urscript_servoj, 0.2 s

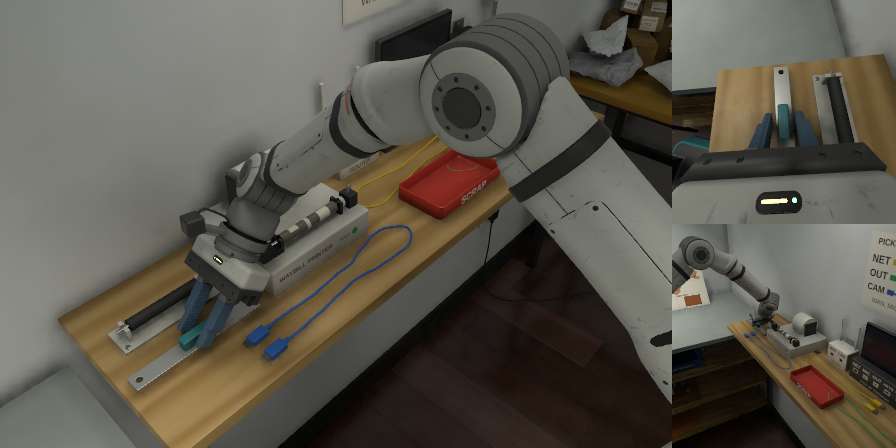R joints -21 48 87 53 57 59, 586 361 906, -20 64 -74, 96 29 -1, 32. Torso joints 491. Camera 26 439 1529, 68 -36 -64, -48 -88 -1
servoj([-0.3648, 0.8292, 1.5174, 0.9275, 0.9912, 1.0304])
rq_move(181)
set_torso([0.491])

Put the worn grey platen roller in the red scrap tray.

servoj([-0.3648, 0.8285, 1.5166, 0.9265, 0.9923, 1.0321])
rq_move(167)
